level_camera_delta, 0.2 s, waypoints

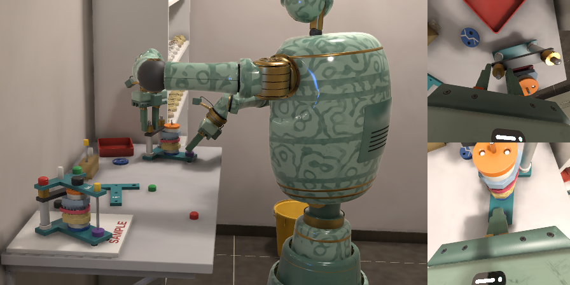R -61 594 1996, -62 78 3, 5 0 100, 0. L -193 523 1985, 0 100 0, 73 0 68, 32. Base. Camera 1486, 1 28 96, 100 -3 0

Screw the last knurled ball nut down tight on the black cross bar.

R500508500500500498500 L499500501500373500500 B500501500
